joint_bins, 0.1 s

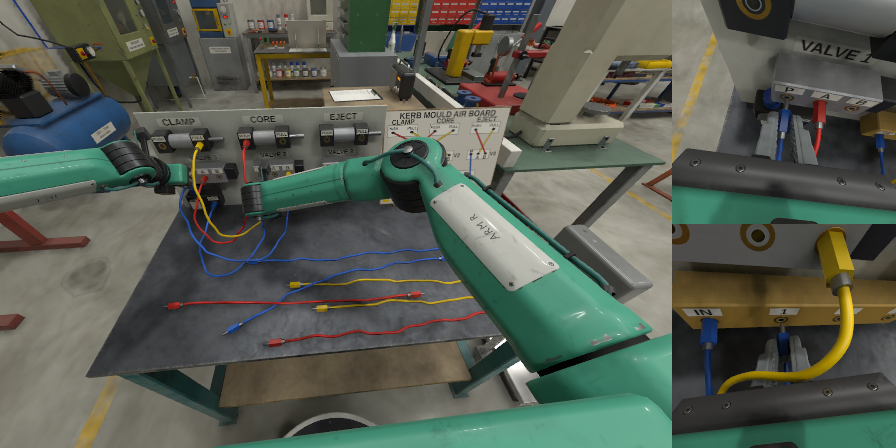R joints 93 -8 -117 64 -125 71 -100, 760 92 857, 70 -22 -68, 0 -95 31, 15. L joints 111 54 -122 94 -117 41 -123, 762 371 959, 71 0 -71, -1 -100 0, 15. Torso joints 570. Base. Head -6 44. Camera 138 -5 1364, 71 -7 -70, -10 -100 0

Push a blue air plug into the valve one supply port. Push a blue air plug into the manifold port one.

127 127 128 124 128 126 126 0 127 126 128 125 130 127 126 0 128 128 128 128 128 128
